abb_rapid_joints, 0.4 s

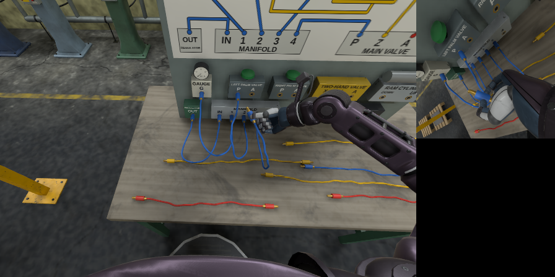R joints 46 61 -52 113 89 -54 117, 472 -111 1034, 5 97 -23, 43 -23 -88, 5, tips 14 26 91, 15 48 92, 5 38 53, -8 37 46, -18 36 42. Torso joints 738. Base. Head 2 56. Camera 122 -1 1447, 56 2 -83, 3 -100 0
MoveAbsJ [45.7,60.8,-52.3,112.8,88.6,-54.0,116.5], vmax, fine, tool0;
g_MoveTo 4.5;
Set_thumb [14.3,26.0,90.9];
Set_index [15.2,48.1,92.4];
Set_middle [5.5,38.1,52.6];
Set_ring [-8.2,37.0,46.1];
Set_little [-18.4,35.9,41.8];
Set_torso [738.2];
Set_base [0.0,0.0,0.0];
Set_head [1.6,56.0];

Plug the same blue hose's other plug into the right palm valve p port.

MoveAbsJ [44.8,63.8,-50.5,105.4,93.7,-55.0,124.9], vmax, fine, tool0;
g_MoveTo 0.0;
Set_thumb [16.1,40.0,84.5];
Set_index [18.4,35.2,85.1];
Set_middle [5.5,38.1,52.7];
Set_ring [-8.2,36.0,47.1];
Set_little [-18.4,34.9,42.8];
Set_base [-0.1,0.0,0.0];
